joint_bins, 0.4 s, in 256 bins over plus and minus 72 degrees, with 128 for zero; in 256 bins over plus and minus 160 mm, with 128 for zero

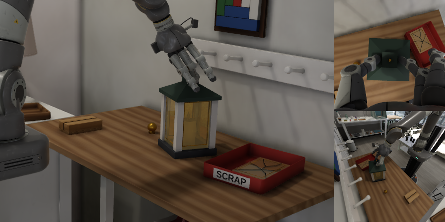R joints -35 19 -36 101 -12 42 103, 696 2 245, 46 -17 -87, -34 -94 1, 49, tips 0 -37 175, 30 107 170, 0 35 178, -30 109 170. Torso joints 754. Camera -472 -1190 561, 65 72 -25, 75 -66 4

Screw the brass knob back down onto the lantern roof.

128 127 128 127 127 131 127 87 128 128 129 128 136 122 128 128 128 128 132 125 128
